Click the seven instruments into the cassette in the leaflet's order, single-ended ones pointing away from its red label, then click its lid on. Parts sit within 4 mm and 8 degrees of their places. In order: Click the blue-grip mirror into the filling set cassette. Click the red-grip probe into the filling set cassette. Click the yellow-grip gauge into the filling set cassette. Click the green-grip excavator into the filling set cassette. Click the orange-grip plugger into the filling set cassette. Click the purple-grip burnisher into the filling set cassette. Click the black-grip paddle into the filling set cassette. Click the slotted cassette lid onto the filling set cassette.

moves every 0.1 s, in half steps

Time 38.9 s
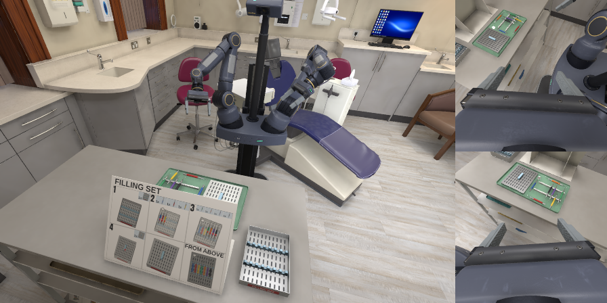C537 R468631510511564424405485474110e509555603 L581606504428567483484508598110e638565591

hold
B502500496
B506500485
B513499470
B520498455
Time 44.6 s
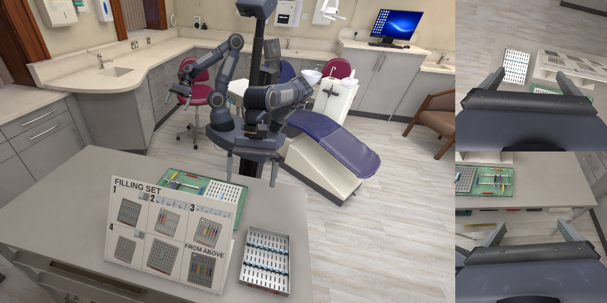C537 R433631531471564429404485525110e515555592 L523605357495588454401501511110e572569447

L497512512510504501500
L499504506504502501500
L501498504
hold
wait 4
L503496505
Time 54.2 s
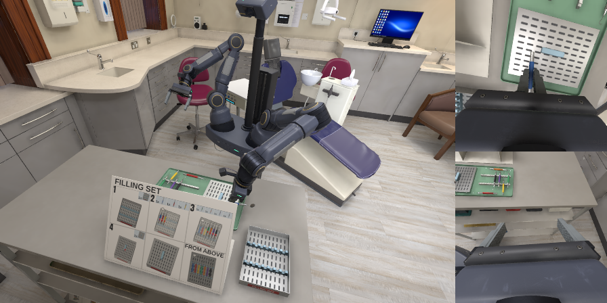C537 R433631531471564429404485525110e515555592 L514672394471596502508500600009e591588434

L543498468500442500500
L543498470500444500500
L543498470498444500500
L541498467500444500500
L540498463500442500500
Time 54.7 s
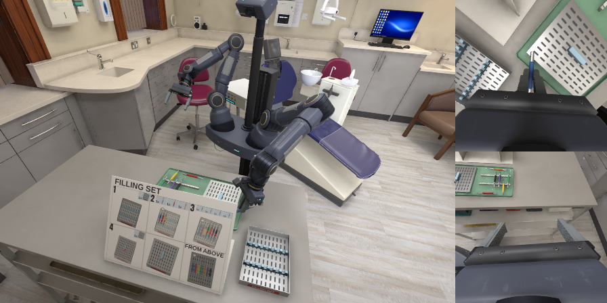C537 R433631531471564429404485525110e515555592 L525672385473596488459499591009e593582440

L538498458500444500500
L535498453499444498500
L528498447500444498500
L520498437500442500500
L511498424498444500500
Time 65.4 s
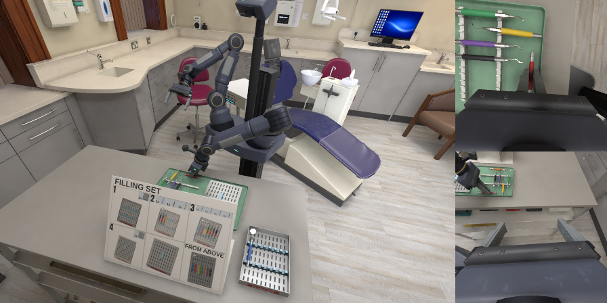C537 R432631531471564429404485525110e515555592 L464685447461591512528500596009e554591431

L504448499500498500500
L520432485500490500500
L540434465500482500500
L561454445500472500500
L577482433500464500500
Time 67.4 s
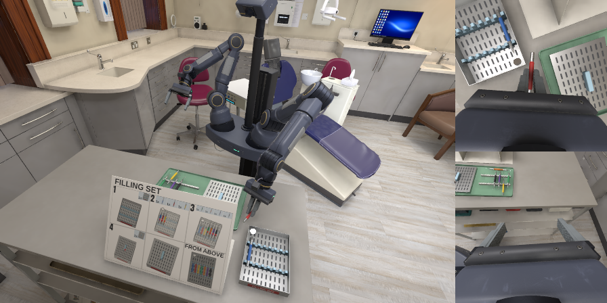C537 R433631531471564429404485525110e515555592 L533671379475591467420500560009e592573447

L523498403500460500500
L511498400500460500500
L505500400498462500500
L499506405498464500500
L499514415498468500500
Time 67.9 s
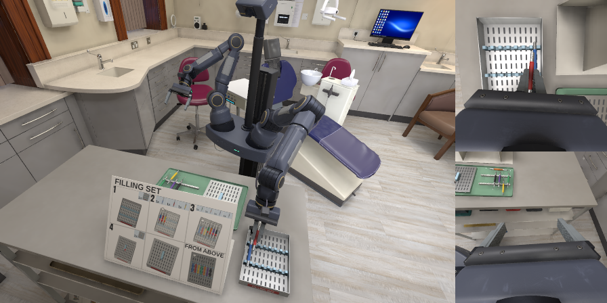C537 R433631531471564429404485525110e515555592 L536673353487591461405500530009e583583436

L499526440498480500500
L499532465498492500500
L500526485
hold
hold
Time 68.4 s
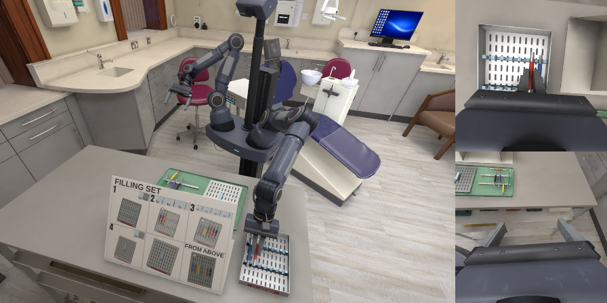C537 R433631531471564429404485525110e515555592 L536678346490591460403500524009e578591430

hold
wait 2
L499496504
L499496504500498500500
hold
hold
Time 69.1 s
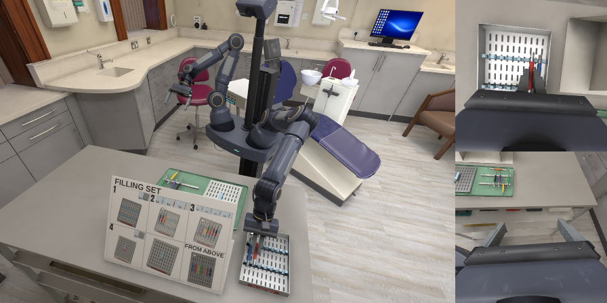C537 R433631531471564429404485525110e515555592 L535678346491591460403500523009e578590430

L500506502
L500514502500500500510
L501518502500500500504
L501516502
L501510502
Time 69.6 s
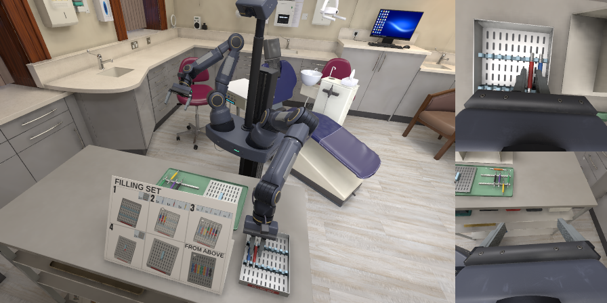C537 R433631531471564429404485525110e515555592 L535681346491591460403500523019e578592429

hold
L501502502
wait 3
L500494502
L500488502500500500487
hold
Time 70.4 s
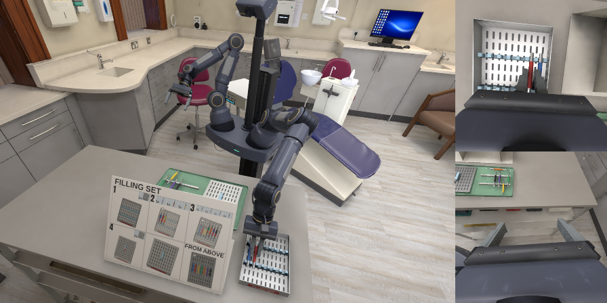C537 R433631531471564429404485525110e515555592 L535681346491591460403500523013e578592430

L501492502
hold
hold
hold
hold
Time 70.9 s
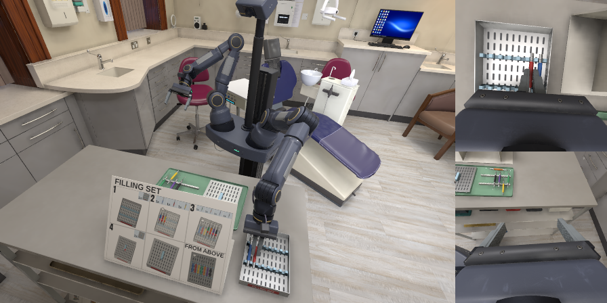C537 R433631531471564429404485525110e515555592 L536680346491591460403500523000e578591430

hold
L500500502
L500504502
L500512502
L500518502
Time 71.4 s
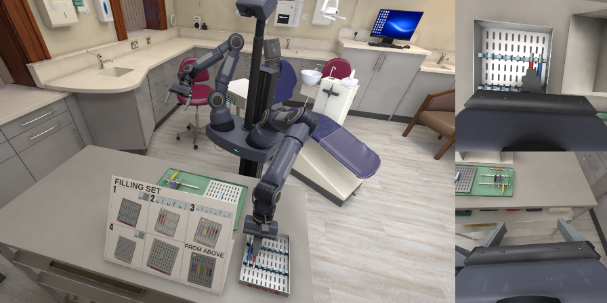C537 R433631531471564429404485525110e515555592 L535681346491591460403500523000e578592429

L500520502
L500522502
hold
hold
L501498502
L500474506502502500500
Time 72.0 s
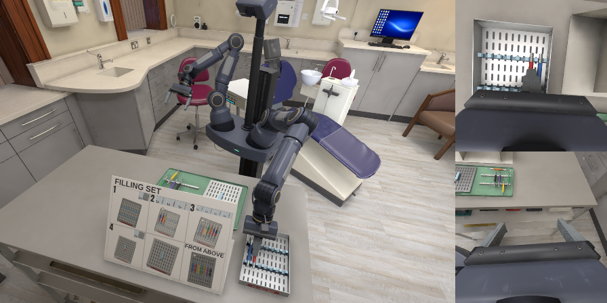C537 R433631531471564429404485525110e515555592 L535681346491591459403500523000e578592429

L501448527500508500500e512456526
L503432554499516498517
L505450586499524498500
L506480605499532496500
L507498611499534496500
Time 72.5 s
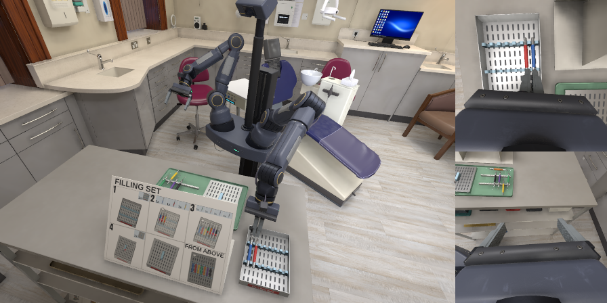C537 R433631531471564429404485525110e515555592 L536671362486591461408502538010e584578440

L502498614499536496500
L493498616501542496500
L484500611500546494500
L472500602500550494500
L460500591500554494500
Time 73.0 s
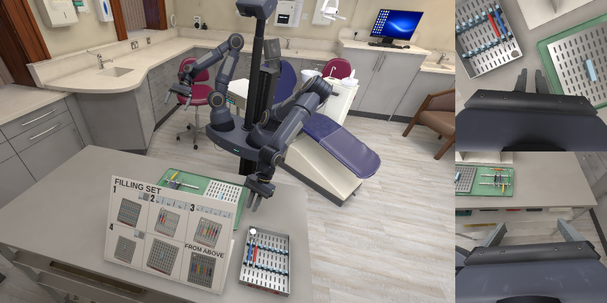C537 R433631531471564429404485525110e515555592 L533671390476591467429507570017e591568451

L454500575500554494500
L448500565500554494500
L442500557500554494500
L438500550500552494500
L435500545498554493500
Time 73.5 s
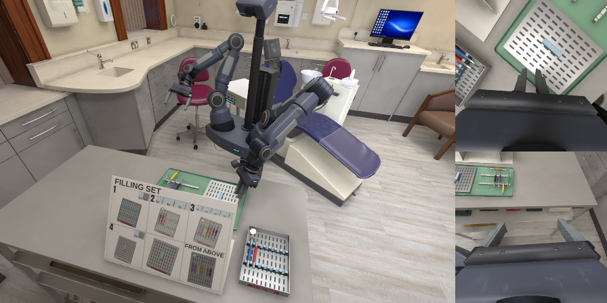C537 R433631531471564429404485525110e515555592 L520671406469593479469511595017e592570450

L434498539498554493500
L432498539500554494500
L433500537500552494500
L432500539500552494500
L433500537498554493500
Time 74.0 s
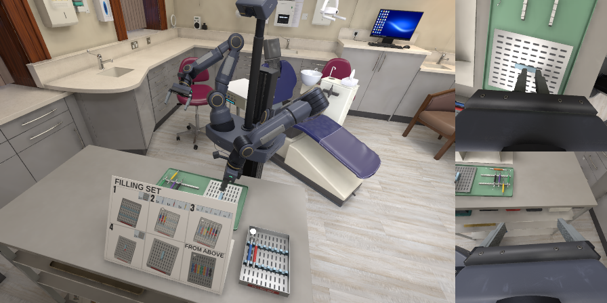C537 R433631531471564429404485525110e515555592 L503672415468595493517512598017e586578441

L435498537498554493500
L435500537498554493500
L434498539500554494500
L434500539500554494500
L435498537497554495500
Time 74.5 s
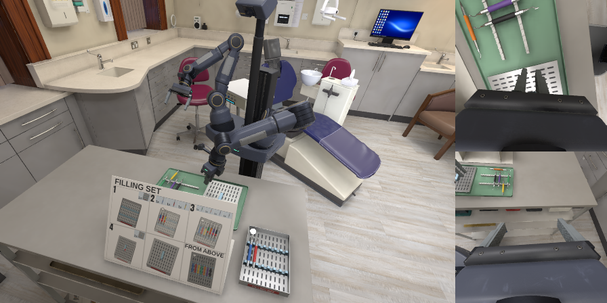C537 R432631531471564429405485525110e515555592 L486672424474596507561511579017e573587432

L435500535497554495500
L437498538498554493500
L437500536498552493500
L437498536498552493500
L437498536500554494500
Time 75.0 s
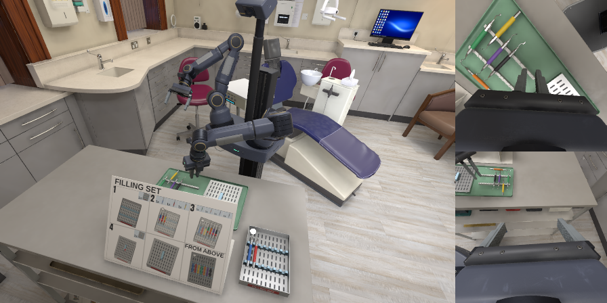C537 R432631531471564429405485525110e515555592 L469672433485598515590508542017e554596428

L437498536500554494500
L437500536497554495500
L435500535497554495500
L440500532498552493500
L443510531498548493500
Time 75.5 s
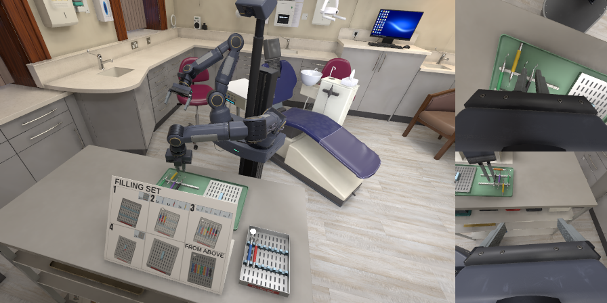C537 R432631531471564429405485525110e515555592 L453672442498598518600503495017e532605433

L447520528499542496500
L460532521499528498500
L479536511498512500500
L492526506
hold
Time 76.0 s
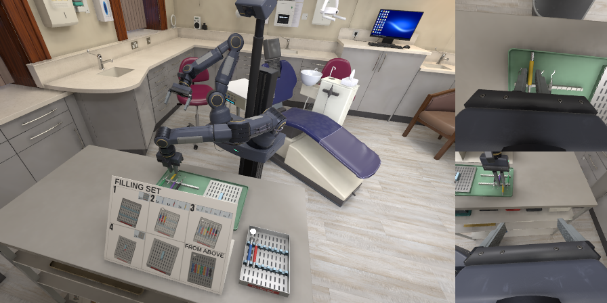C537 R432631531471564429404485525110e515555592 L444679446505598517597499474017e519612439

L500498500
hold
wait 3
L504498499
hold
hold
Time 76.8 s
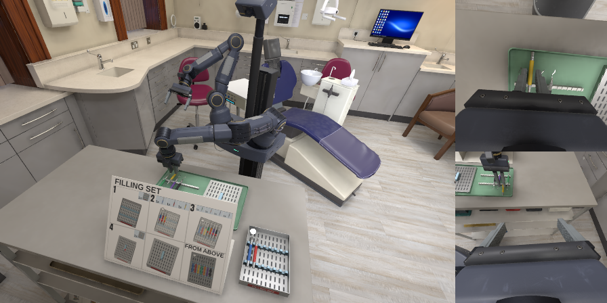C537 R432631531471564429404485525110e515555592 L444679446505599517597500475017e519612439

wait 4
L502510500
L502520500500502500500
L504526501
L503524503
hold
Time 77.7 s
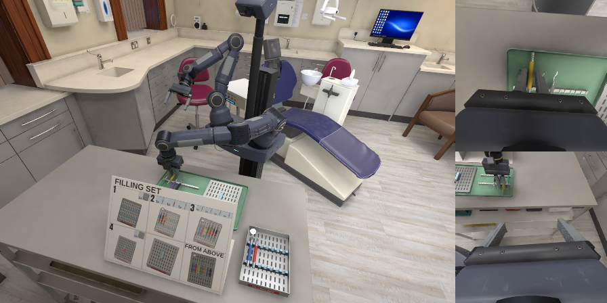C537 R432631531471564429404485525110e515555592 L444684446505598517596500474017e519614438

L502504500
hold
hold
L502498500500500500483
hold
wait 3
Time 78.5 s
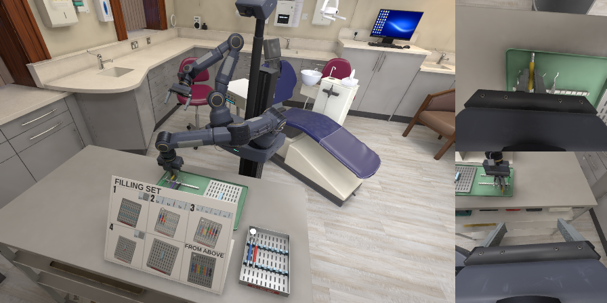C537 R432631531471564429404485525110e515555592 L444684446505598517596500474009e519614438

hold
hold
hold
L502476500
L504450499500498502500
L519436488500482502500
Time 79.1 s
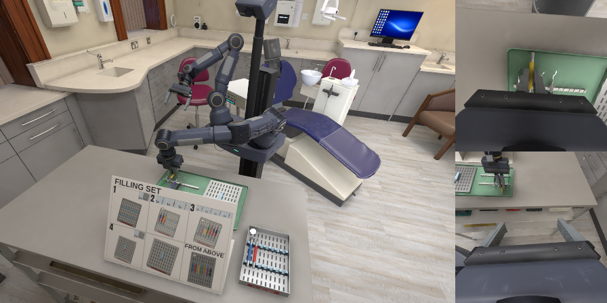C537 R432631531471564429404485525110e515555592 L444680446504599516597500474009e519612439

L539440477501466502500
L554462464501452502500
L562484460501446502500e581466467
L562498460501444502500e579468473
L560498460501444504500
